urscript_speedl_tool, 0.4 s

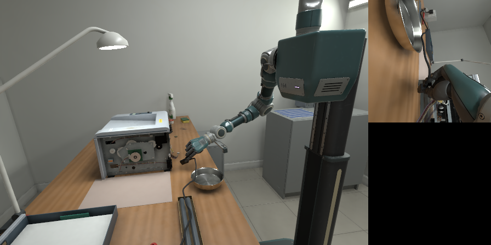R -11 470 924, -73 66 16, -43 -26 -86, 0, tips 16 40 125, 28 61 128, 5 32 116, -10 44 55, -22 43 50. Camera 530, -2 28 96, 100 5 0

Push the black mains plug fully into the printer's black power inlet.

speedl(in_tool([0.009, -0.024, -0.004, 0.63, 0.03, 0.34]), a=5)
rq_move(255)
set_thumb([0.006, 0.022, -0.016])
set_index([-0.003, -0.011, -0.010])
set_middle([-0.002, -0.009, -0.007])
set_ring([0.000, 0.000, 0.000])
set_little([0.000, 0.000, 0.000])
